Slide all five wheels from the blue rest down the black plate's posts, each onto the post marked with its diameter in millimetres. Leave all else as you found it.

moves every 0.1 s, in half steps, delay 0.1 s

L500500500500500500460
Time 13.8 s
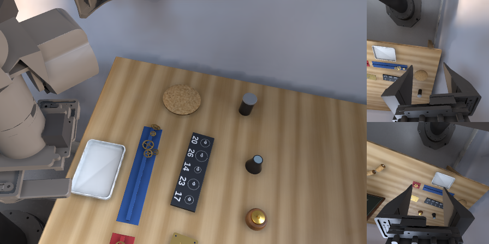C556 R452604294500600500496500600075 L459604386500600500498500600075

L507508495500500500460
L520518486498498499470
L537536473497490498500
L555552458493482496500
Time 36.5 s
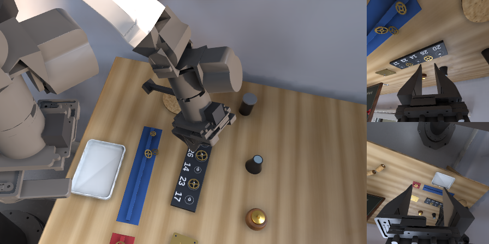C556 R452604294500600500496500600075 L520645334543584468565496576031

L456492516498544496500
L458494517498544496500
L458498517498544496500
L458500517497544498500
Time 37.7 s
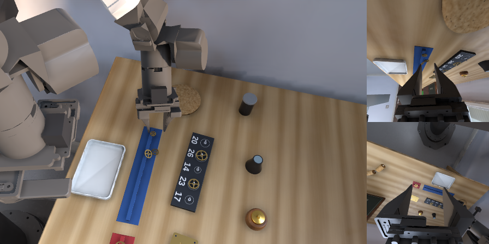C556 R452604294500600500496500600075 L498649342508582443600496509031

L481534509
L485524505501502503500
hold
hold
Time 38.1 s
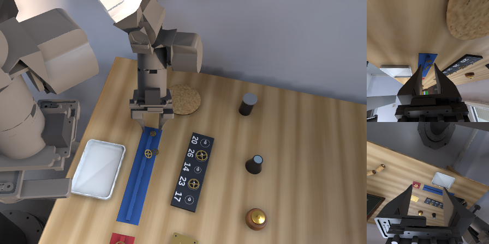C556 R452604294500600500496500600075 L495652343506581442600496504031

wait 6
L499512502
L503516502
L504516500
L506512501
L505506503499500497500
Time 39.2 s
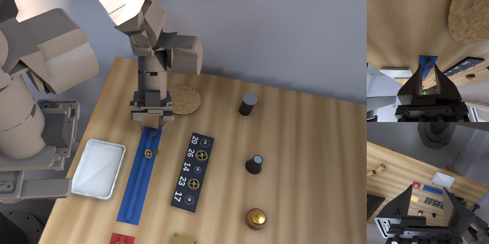C556 R452604294500600500496500600075 L495654343505582442600497504031

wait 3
L499504502
hold
hold
L495506501500496504500
L491510499499492509500
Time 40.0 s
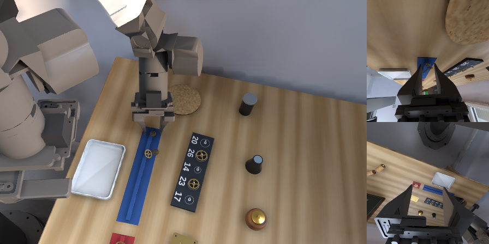C556 R452604294500600500496500600075 L496655343506581442600496504031

L492510502499490509500
hold
L496506502
L497506501501500503500
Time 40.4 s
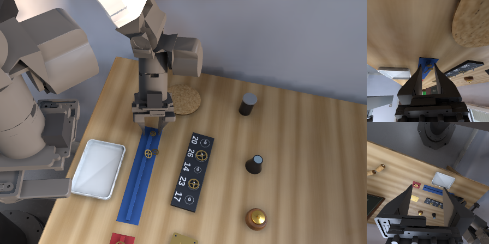C556 R452604294500600500496500600075 L495655343506581442600499508031

hold
L498506503
L499504502
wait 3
L502498501501500498500
L506492501502502497500
hold
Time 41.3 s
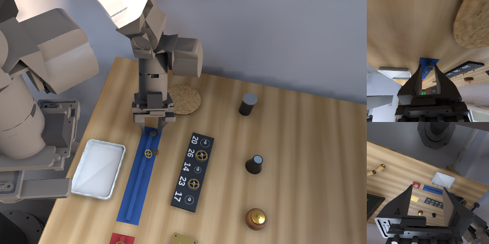C556 R452604294500600500496500600075 L495655343505582442600499508031

hold
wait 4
L505490499498502496500
L506490497499504495500
hold
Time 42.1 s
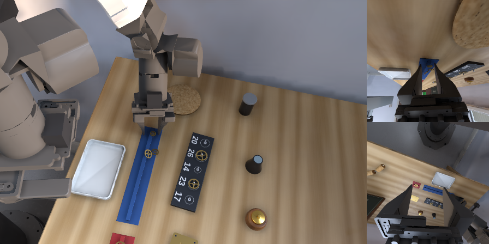C556 R452604294500600500496500600075 L495655344505582443600499508031

hold
L503494499498502499500
hold
hold
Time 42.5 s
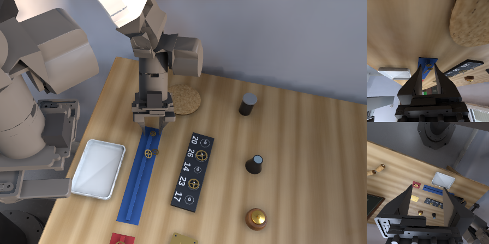C556 R452604294500600500496500600075 L496655343506582443600498507031

hold
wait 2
L503496499498500499496
L502498501500500500500
L501498498500500500496
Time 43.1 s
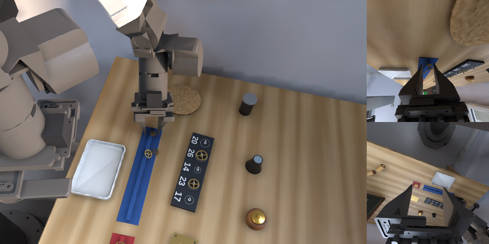C556 R452604294500600500496500600075 L495655343505581442600498506027

hold
L503498502500500500496
hold
L503498499500500500496
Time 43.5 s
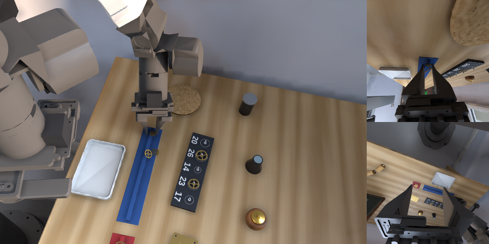C556 R452604294500600500496500600075 L495655343505582442600498506019

L500500500
L499502502500500500496
L499502502
L500502500500500500497
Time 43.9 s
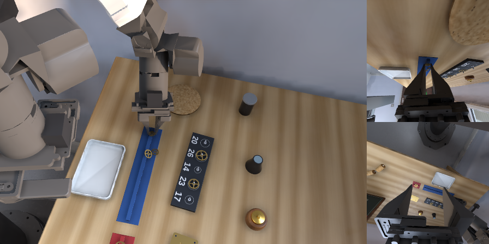C556 R452604294500600500496500600075 L496654343505581442600498506013

L498502499500500500509
L500500500
hold
hold
L503488499500502500503
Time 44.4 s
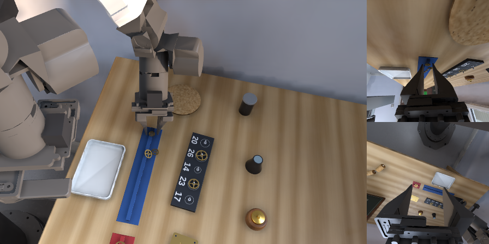C556 R452604294500600500496500600075 L496654343505581442600498506022

L505476499
L506476501500504500500
L504482500
L504488498
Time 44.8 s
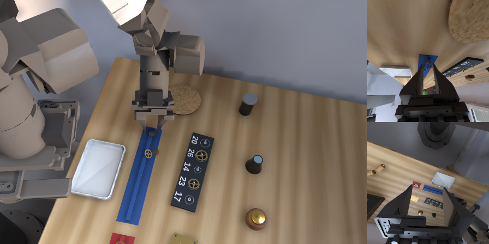C556 R452604294500600500496500600075 L496653343504582443600499505025

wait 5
L504496498499502495500
L502502497500502493500
L500506500500500493500
L500506500501500494500
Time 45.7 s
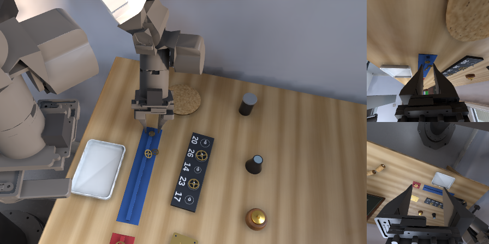C556 R452604294500600500496500600075 L496653343504582442600497504025

L500504500500500496500
hold
hold
L502494497
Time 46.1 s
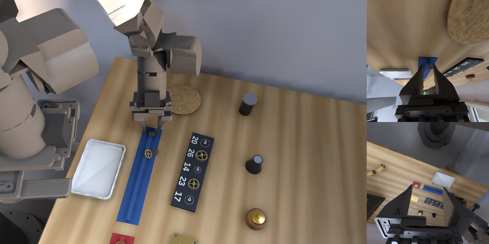C556 R452604294500600500496500600075 L495654343506582443600495504025

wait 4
L500502500498504499500
L497510501498506499500
hold
L497508498500504500500
hold
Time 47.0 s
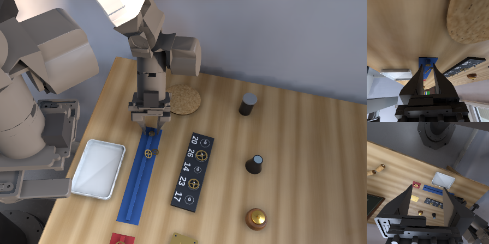C556 R452604294500600500496500600075 L495655343505581442600495502025

hold
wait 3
L499504502500500500496
L502500501
L501500498500500500496
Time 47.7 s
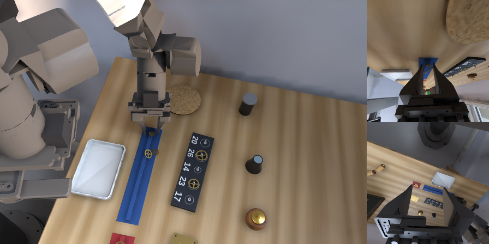C556 R452604294500600500496500600075 L495655343506581442600494501021

hold
L501502503500500500496
hold
L500500500500500500496
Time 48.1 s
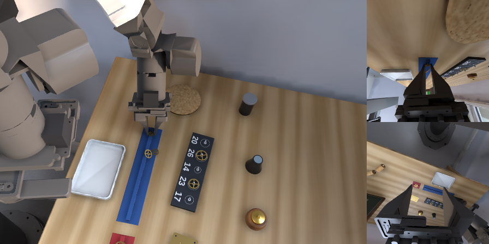C556 R452604294500600500496500600075 L495655343506581442600494501014

hold
hold
L503482495500498500500
L508466491500492500500
L525454482499478497500
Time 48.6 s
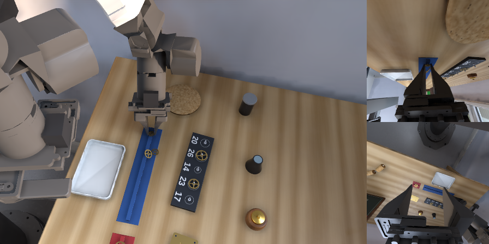C556 R452604294500600500496500600075 L495654343505581442600494501013

L542454469498466496500
L548468461497458498500
L549482459497456501500
L551488460497454501500
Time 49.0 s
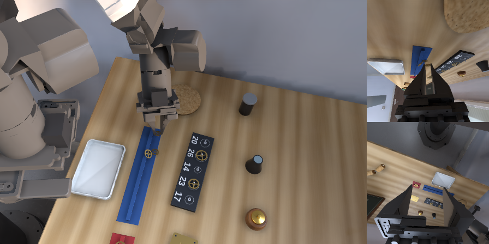C556 R452604294500600500496500600075 L500649339515581443598494518013

L557494459498454499500
L554498460497452501500
L548502461499454502500
L546504462499454502500
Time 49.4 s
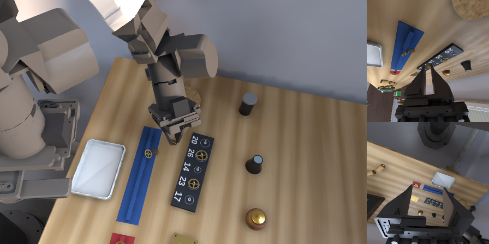C556 R452604294500600500496500600075 L509646332530580448590495544013

L546506462499454502500
L547508460497454501500
L544510461497456501500
L537518468499466502500
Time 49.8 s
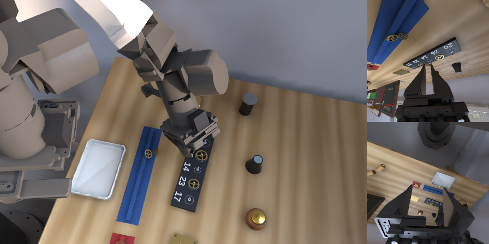C556 R452604294500600500496500600075 L517647326542580458574496567013

L525522477499480502500
L514520488
L503514495
hold
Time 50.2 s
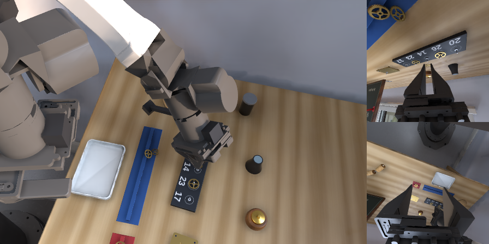C556 R452604294500600500496500600075 L522649322548580463564497577013

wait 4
L497512501501498503500
L497516501498496503500
L494518499
L494516499501498503500
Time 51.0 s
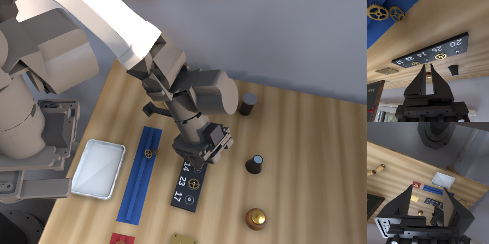C556 R452604294500600500496500600075 L522651322547580464563498578013

hold
L498514503501498503500
hold
hold
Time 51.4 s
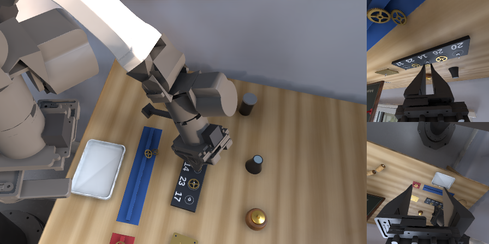C556 R452604294500600500496500600075 L522652322547580464562499578013

L497512501
L499514502
L498518499
L498520499
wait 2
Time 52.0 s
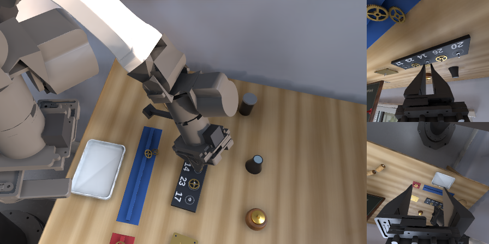C556 R452604294500600500496500600075 L523652322548580464562498578013

hold
L499504502500500500500
L505488499499500497500
L502488497500500500500
L502492501
L501502503499498502500
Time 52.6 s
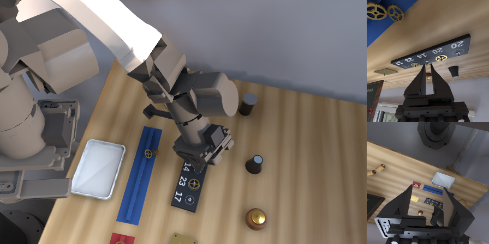C556 R452604294500600500496500600075 L523651322548580463563498578013

L501512503501498503500
L497514498
hold
hold
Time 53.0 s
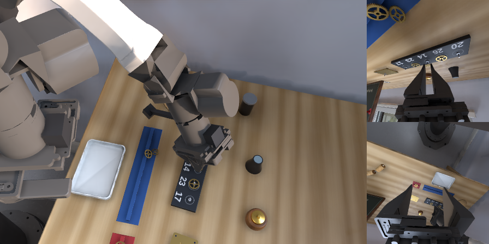C556 R452604294500600500496500600075 L523651322548580464562499578013

L499502502500500500500
L501492498
L500492500
L500494504
L496506502501500503500
L492516502502500504500
L492516502
L493516508502500504500
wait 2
L497502501502500501500
L502492501500500500500
L502492504
L498494499
L495506501501500503500
L490518506501500505500
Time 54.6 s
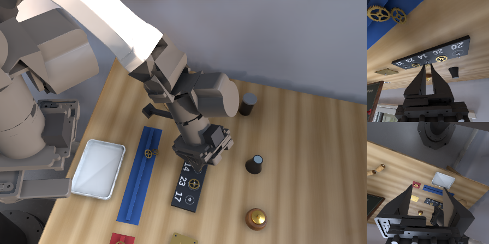C556 R452604294500600500496500600075 L522651322546581464562499578013

L490518501
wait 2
L494518503
L495520501501500503500
L495522504
L495520504
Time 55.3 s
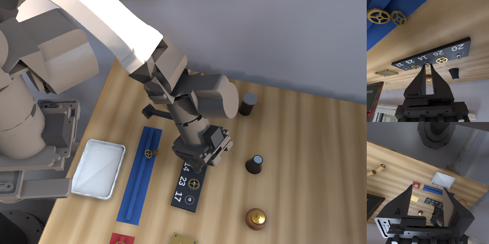C556 R452604294500600500496500600075 L522652322546581464562499578013

L493520500
L493514500
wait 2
L499508502502500501510
L501500498500500500509
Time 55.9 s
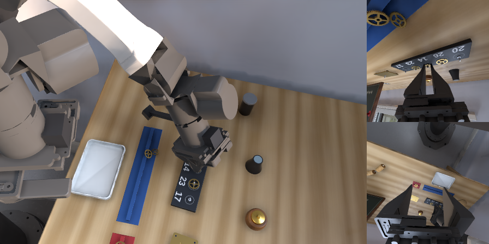C556 R452604294500600500496500600075 L522653322546581464562499578013

L503498502
hold
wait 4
L502482497500496500500
L501464494500492500500
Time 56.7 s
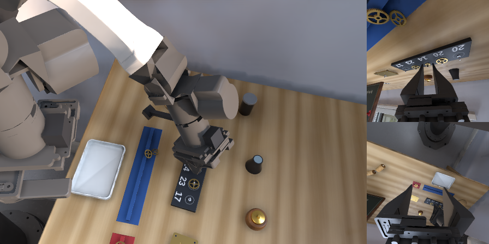C556 R452604294500600500496500600075 L522653322546581464562499578022

L497456498502478504500
L491454499504468505500
L485460503505460507500
L480468507504458509500
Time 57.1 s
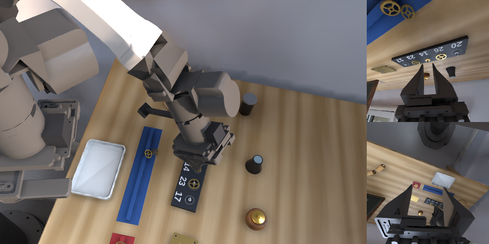C556 R452604294500600500496500600075 L521648322548583470554499584022

L475478511504456509500
L473484514502456508500
L470490515502454508500
L468496516501454510500
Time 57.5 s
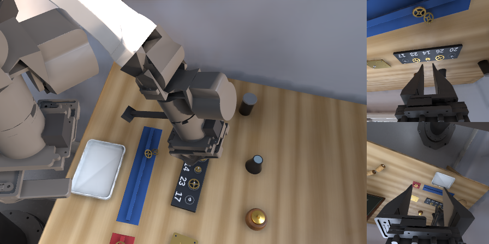C556 R452604294500600500496500600075 L517645324548586485531499595022

L468500516500456512500
L466502515500456512500
L467502513500456512500
L467504513500456512500
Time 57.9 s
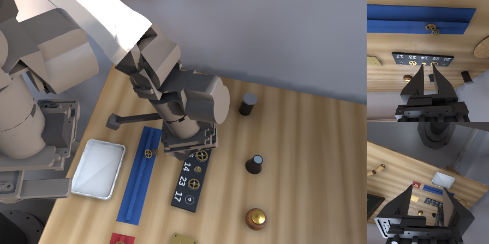C556 R452604294500600500496500600075 L512646327545589498504500600022

L469502514498456511500
L470502515497456510500
L470504512497456510500
L468508511496456511500
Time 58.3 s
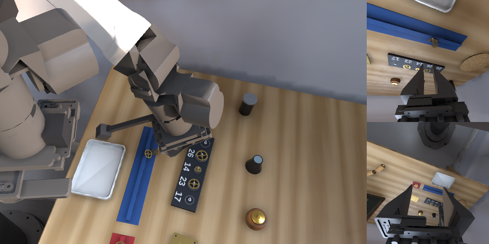C556 R452604294500600500496500600075 L506647330538592508478500598022

L471510518494456510500
L475514523494456510500
L480520523496466507500
L486518515
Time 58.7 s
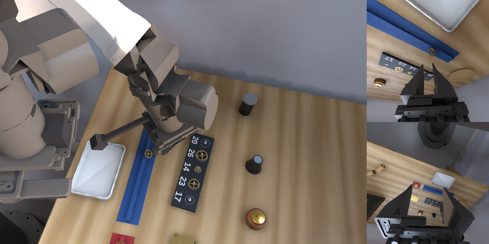C556 R452604294500600500496500600075 L501650332528595514454501589022

L489516507499492502500
L494508503500496500500
hold
L504496505
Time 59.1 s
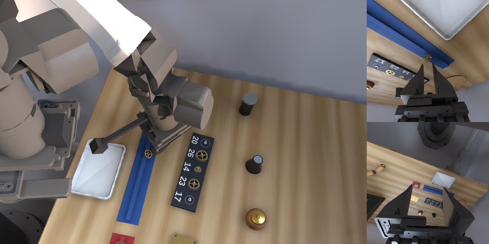C556 R452604294500600500496500600075 L499653334525596515447501585022

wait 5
L504508500498496499500
L502522501498494499500
L499528502500494500500
L496528502501496503500
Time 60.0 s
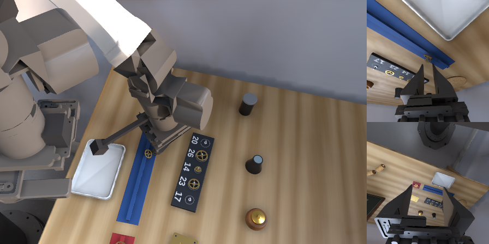C556 R452604294500600500496500600075 L499654334525595515445501584022

L499522502498494503500
L504512493495492501500
L507508488492490498500
L508508486490490497500
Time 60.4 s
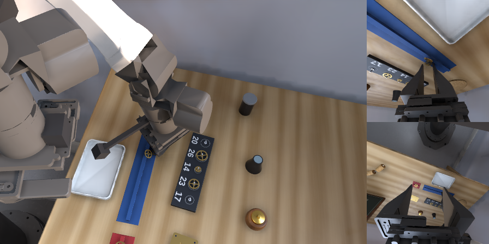C556 R452604294500600500496500600075 L499656334524596515443501582022

L509506493493492496500
L506502494
L509494493495498497500
L513486494496498495500
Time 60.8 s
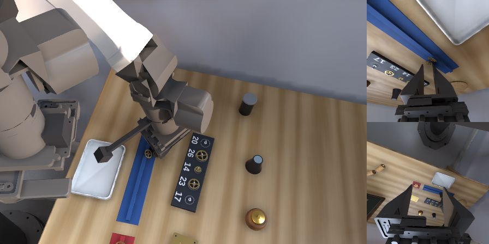C556 R452604294500600500496500600075 L500656332525596514440505580022

hold
hold
hold
hold
hold
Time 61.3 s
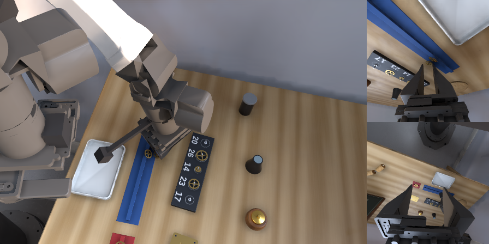C556 R452604294500600500496500600075 L500656332526596513439505579022

hold
L509486493500510496503
L504484493503522495500
L505486496506534494500
L502488497506542494500
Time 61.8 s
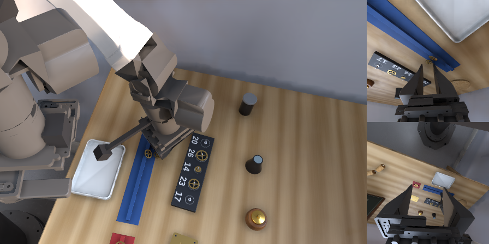C556 R452604294500600500496500600075 L501655331528595512446505584025

L499490497506544494500
L499492497506546494500
L499490497505546491500
L502490497505546491500
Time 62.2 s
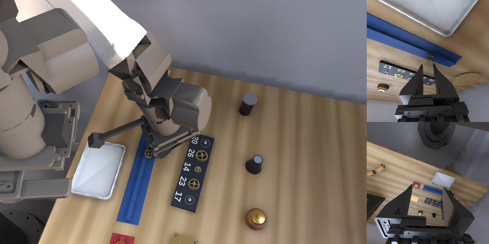C556 R452604294500600500496500600075 L501654331533594508469503595025

L502488497505546491500
L503488495503546490500
L503490495503546490500
L501492494503546490500
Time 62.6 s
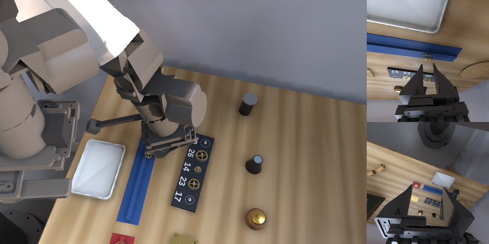C556 R452604294500600500496500600075 L501653331539592501496501600025

L502498492503542490500
L501502494502534492500
L500502496500522496500
L500498496499512497500
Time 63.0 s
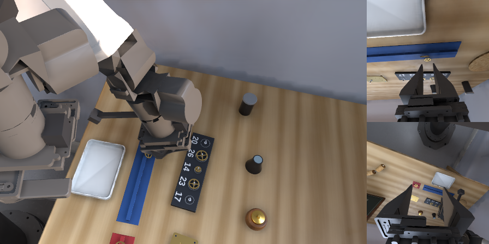C556 R452604294500600500496500600075 L501653331542590493518499598025

hold
hold
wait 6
L500504500498500499500
L498514503500498500500
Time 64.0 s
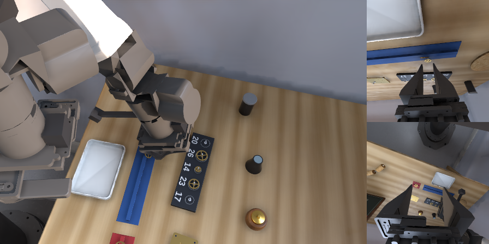C556 R452604294500600500496500600075 L501654331542590492521499598025

L497514501
L498512499
hold
L495512504
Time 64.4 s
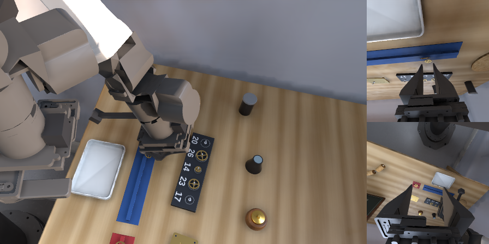C556 R452604294500600500496500600075 L501654331543590492520499598025

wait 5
L494512503503500502500
L493514505502502504500
L491518507504502505500
L487522502503502506500
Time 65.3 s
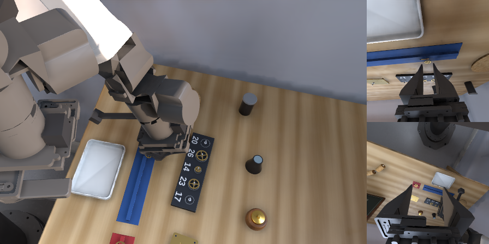C556 R452604294500600500496500600075 L501655331542590493520498598025

L491518507
hold
L490518501502502504500
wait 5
L494510503501500503496
L496506502502500501500
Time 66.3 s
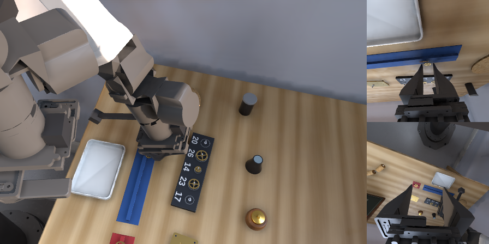C556 R452604294500600500496500600075 L500656331541591493521498598025

L496504500502502501496
hold
L496506502502500501496
hold
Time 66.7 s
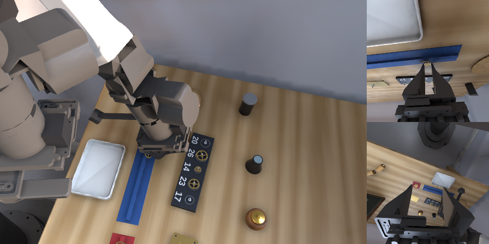C556 R452604294500600500496500600075 L500656331542591493521498598017

L498504503500500500496
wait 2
L500486496500502500500
L508466491499504497500
L520452474498508492500
